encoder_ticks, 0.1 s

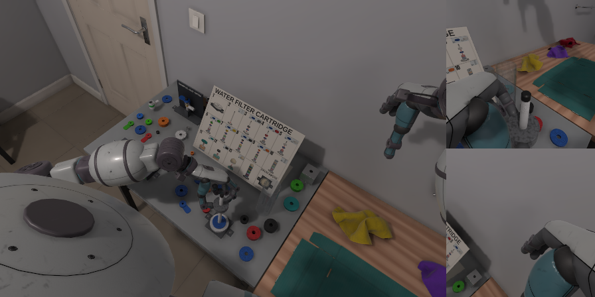R joints 85 66 -22 112 73 -105 30, 616 -438 566, 0 0 -100, 100 0 0, 119, tips 21 -14 152, 30 130 154, 6 130 155. L joints 61 41 -58 124 73 -59 27, 471 -69 173, -42 -36 -83, -64 77 -1, 28, tips 24 -25 134, 25 -90 135, 9 -56 78. Torso joints 502. Base. Camera 69 -169 1063, 57 15 -81, 31 -95 4
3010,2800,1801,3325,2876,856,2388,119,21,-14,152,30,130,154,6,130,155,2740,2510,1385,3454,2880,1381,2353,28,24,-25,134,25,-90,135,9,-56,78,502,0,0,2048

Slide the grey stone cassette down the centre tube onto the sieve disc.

3006,2801,1801,3325,2875,858,2388,119,21,-14,152,30,130,154,6,130,155,2698,2509,1359,3414,2855,1427,2304,13,24,-29,133,26,-84,133,9,-56,78,503,0,0,2048
